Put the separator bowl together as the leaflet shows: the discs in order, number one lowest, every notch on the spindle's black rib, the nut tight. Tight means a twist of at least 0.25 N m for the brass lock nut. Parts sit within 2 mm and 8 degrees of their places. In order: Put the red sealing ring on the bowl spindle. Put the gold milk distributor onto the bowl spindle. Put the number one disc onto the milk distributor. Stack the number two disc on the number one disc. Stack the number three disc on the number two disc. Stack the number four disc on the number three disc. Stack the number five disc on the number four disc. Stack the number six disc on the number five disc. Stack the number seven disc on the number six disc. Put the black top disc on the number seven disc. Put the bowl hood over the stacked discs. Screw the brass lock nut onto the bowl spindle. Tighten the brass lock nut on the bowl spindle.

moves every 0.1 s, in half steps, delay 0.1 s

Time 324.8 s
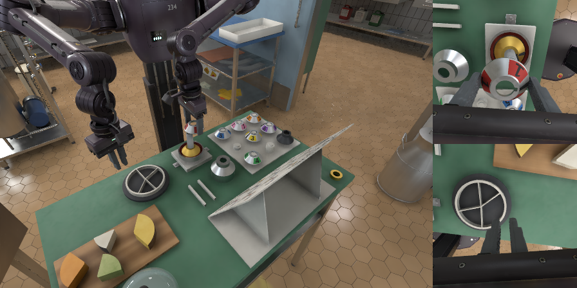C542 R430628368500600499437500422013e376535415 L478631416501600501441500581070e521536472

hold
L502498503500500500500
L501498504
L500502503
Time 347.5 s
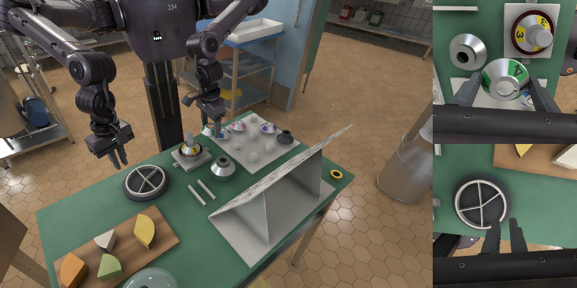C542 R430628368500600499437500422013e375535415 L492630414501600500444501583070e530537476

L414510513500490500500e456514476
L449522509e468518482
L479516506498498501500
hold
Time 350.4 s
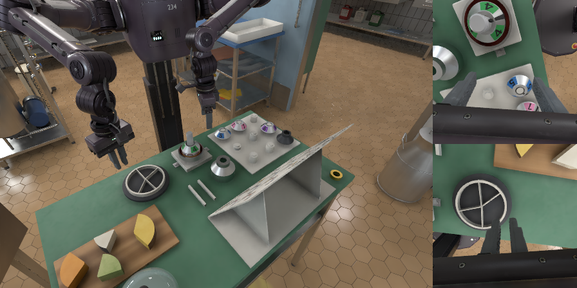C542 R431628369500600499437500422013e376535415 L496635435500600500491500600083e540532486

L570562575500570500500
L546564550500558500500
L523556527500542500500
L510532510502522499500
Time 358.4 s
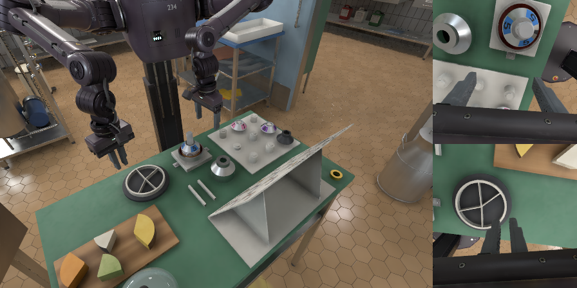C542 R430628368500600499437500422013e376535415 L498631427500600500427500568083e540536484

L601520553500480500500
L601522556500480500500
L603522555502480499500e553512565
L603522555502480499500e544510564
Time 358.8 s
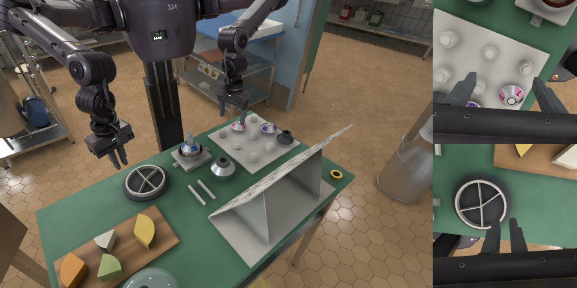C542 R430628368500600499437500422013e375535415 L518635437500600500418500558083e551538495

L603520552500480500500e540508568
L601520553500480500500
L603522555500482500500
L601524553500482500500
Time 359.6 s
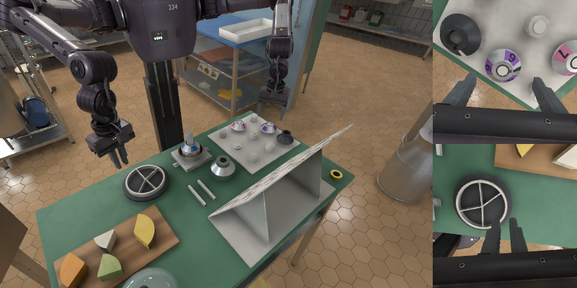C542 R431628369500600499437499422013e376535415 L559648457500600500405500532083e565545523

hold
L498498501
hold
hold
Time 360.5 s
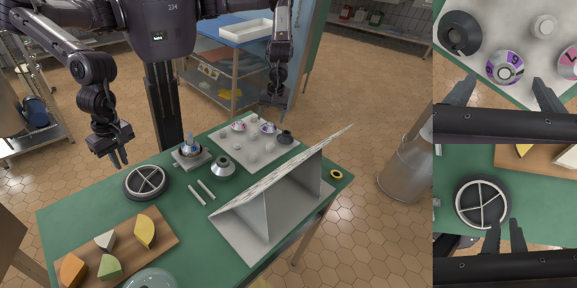C542 R430628369500600499437500422013e376535415 L559650457500600500405500530083e565546523

hold
hold
L500526503
L501550502500498500500
L498552501
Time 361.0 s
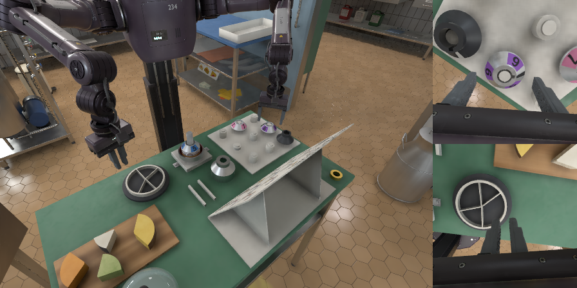C542 R430628369500600499437500422013e376535415 L559656457500600500405500530083e565549521

L498538501
L500520503
hold
hold
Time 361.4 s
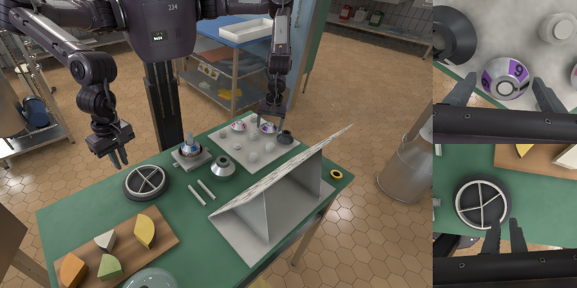C542 R430628369500600499437500422013e376535415 L559662457500600500404500530083e565551519

L498498501500500500474
L498500501
hold
hold
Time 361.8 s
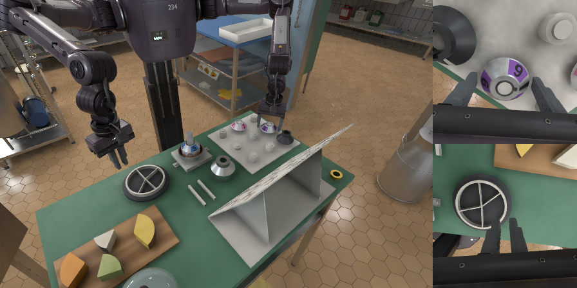C542 R430628368500600499437500422013e376535415 L559662457500600500404500530071e565551519

hold
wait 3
L500476503
L496452501
L478436491500504500500
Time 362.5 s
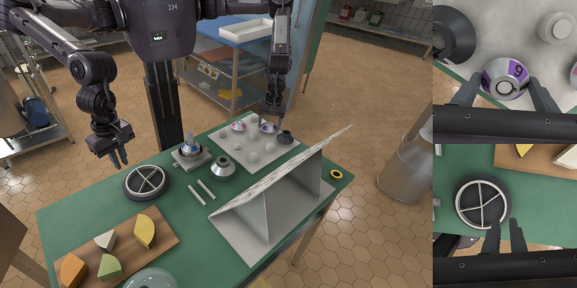C542 R430628368500600499437500422013e376535415 L559658457500600500404500530070e565549521

L454430480500510500500
L425440464502516499500
L401458453502520499500
L391468447500522500500e468484422
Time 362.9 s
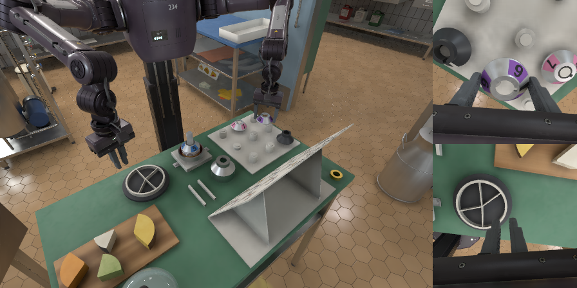C542 R430628369500600499437499422013e376535415 L546645450501600500408501538070e562545514

L389468447500524500500e461482419
L390464448500524500500e454482420
L391464450500522500500e446484420
L391466450498522501500e440488422
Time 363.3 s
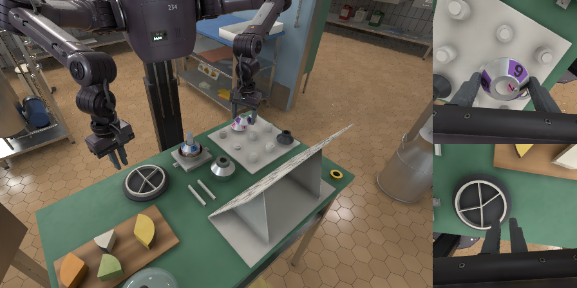C542 R430628368500600499437500422013e376535415 L525639440501600500415501553070e556541501

L391468450500522503500e432484424
L393470449501524502500e420472428
L391474447500524500500e409474431
L390482448497522500500e406490436
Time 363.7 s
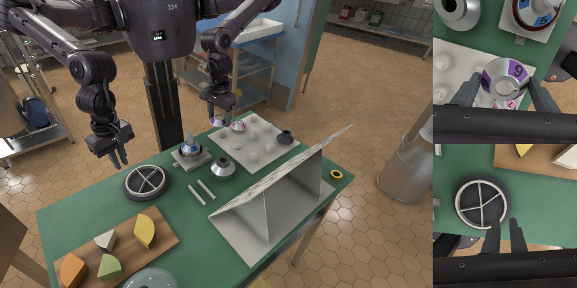C542 R430628368500600499437500422013e376535415 L497631426500600501427500569070e535535481

L395492452498522501500e406504443
L422508464498516501500
L453522478498510501500
L481518492
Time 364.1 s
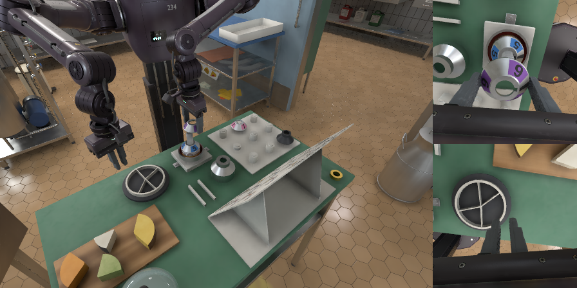C542 R430628368500600499437500422013e376535415 L478631417501600501437500577070e521536473

hold
hold
hold
hold
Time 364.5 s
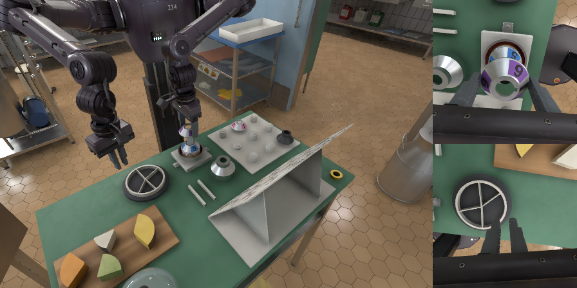C542 R430628368500600499437500422013e376535415 L475633416500600500438500579070e519537471

hold
L501498504
hold
L504498505
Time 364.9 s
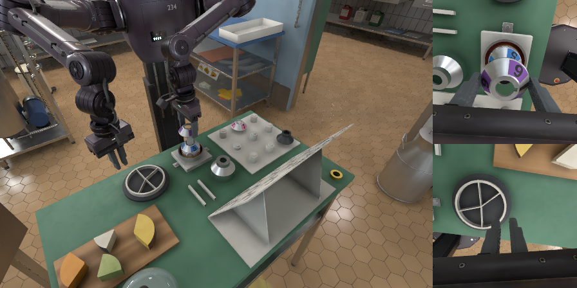C542 R430628368500600499437500422013e376535415 L475633416500600500438500579070e519537471

hold
hold
hold
L500516503
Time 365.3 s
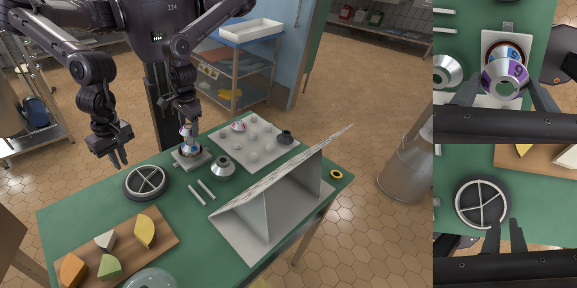C542 R430628368500600499437500422013e376535415 L475633416500600500438500579070e519537471

L500532503499498498500
L501540504
L501542504
L500544503
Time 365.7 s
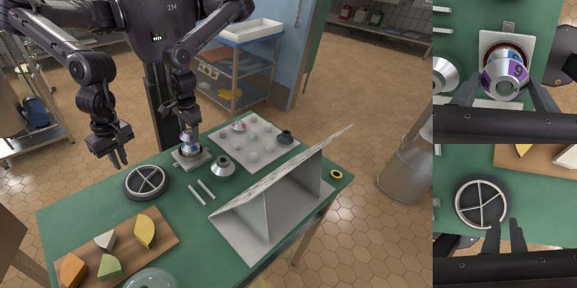C542 R430628368500600499437500422013e376535415 L475640416501600500438501578070e518541470

L500542503
L501540504
L501536504500500500510
L501520504
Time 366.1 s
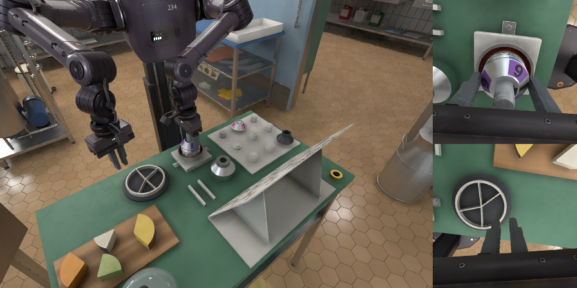C542 R430628368500600499437500422013e376535415 L475650416501600500438501578070e517547469

hold
hold
L501500502
hold
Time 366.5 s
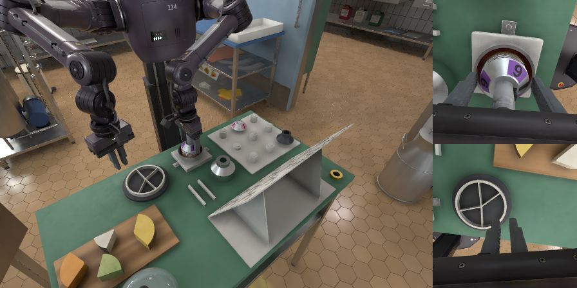C542 R430628368500600499437500422013e376535415 L475652416501600500438501578080e517549468

hold
hold
L501466504e496476501
L501432504
L507408510
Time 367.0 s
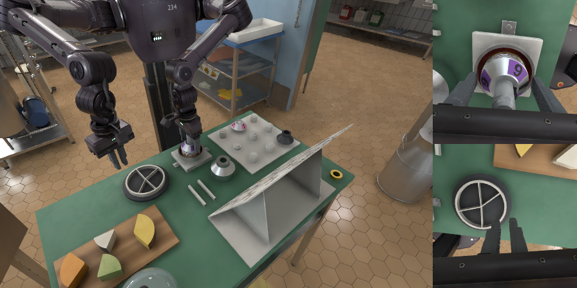C542 R430628368500600499437500422013e376535415 L475649416501600500438501578080e517547469

L520402520500498500503
L548430543500496500500
L575470568500494500500e579472550
L589500580501494502500
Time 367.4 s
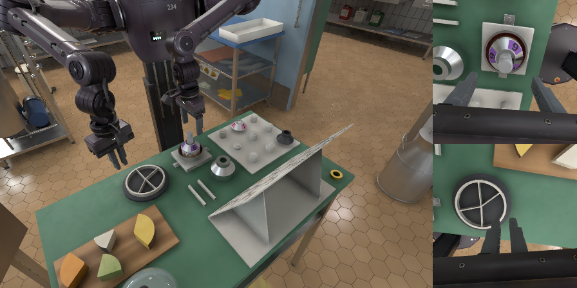C542 R430628368500600499437500422013e376535415 L480631420501600499437501577080e525536475

L589518583501494502500
L585528581502494499500
L582532578502494499500e565510566
L582532578501494502500e560510572
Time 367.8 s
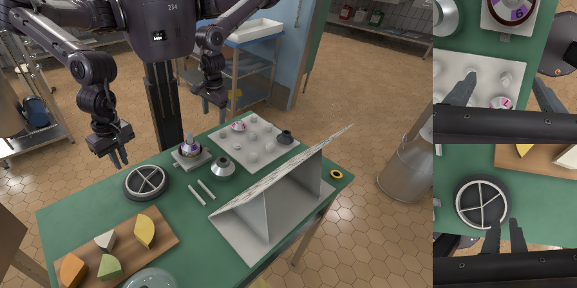C542 R431628369500600499437500422013e376535415 L500634438501600500433501574083e545535489

L582532578500494500500
L582534578500492500500
L578538572500492500500
L552546548
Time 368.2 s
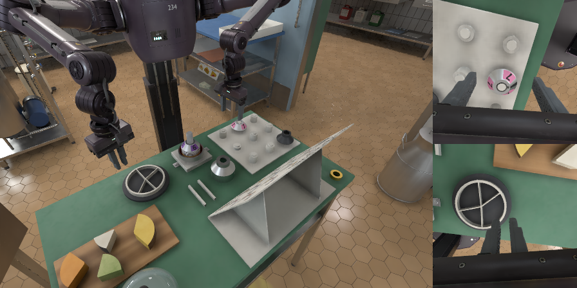C542 R430628368500600499437500422013e375535415 L521642456500600500428501570083e561540512

L523548523502496499500
L506530508
hold
L498498501
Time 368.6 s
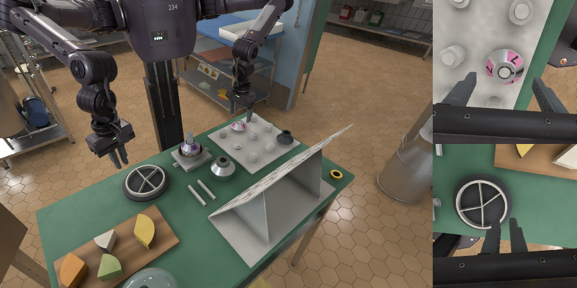C542 R430628369500600499437500422013e376535415 L526650461501600500427500568083e562543514

hold
L500502503
L498526501498500501500e502524496
L500548500498498501500e505550496
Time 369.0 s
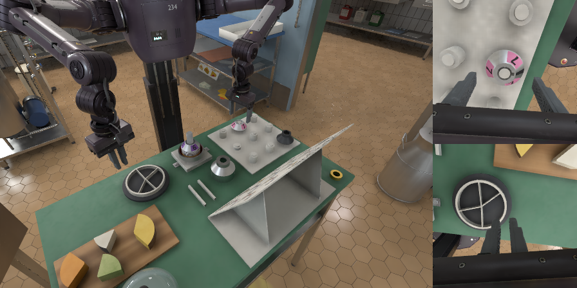C542 R430628369500600499437500422013e376535415 L526650461501600500427500568083e562544513

L501550502
L500540503
L500520503
L500504503
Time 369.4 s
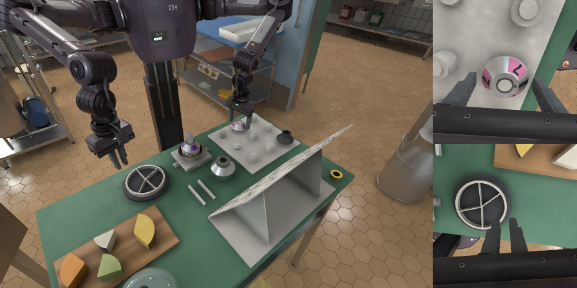C542 R430628368500600499437500422013e376536415 L526661461500600500426500568083e563552512

hold
L500498503500500500474
hold
hold
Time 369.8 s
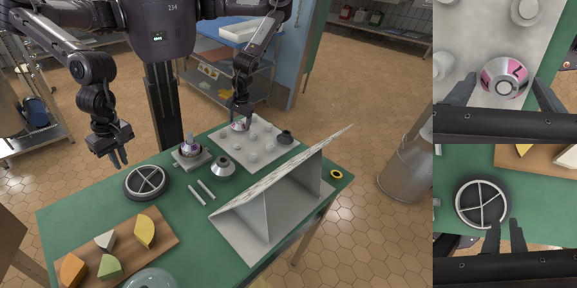C542 R430628369500600499437500422013e376536415 L526661461500600500426500568083e563552512

L498500501
hold
hold
hold
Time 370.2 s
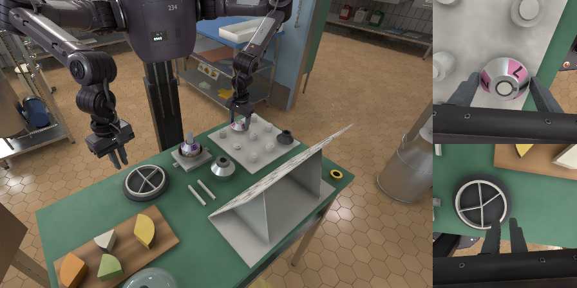C542 R430628368500600499437500422013e376536415 L526662461500600500426500568071e563552512

hold
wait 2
L500480503
L498458501
L491438492
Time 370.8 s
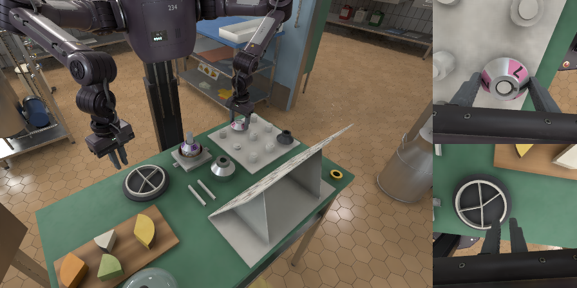C542 R430628368500600499437500422013e376536415 L526659461500600500426500568070e563550513

L477428483500502500500
L452434461500506500500e476466453
L431448440500508500500e460472422
L421454430500508500500e453482415
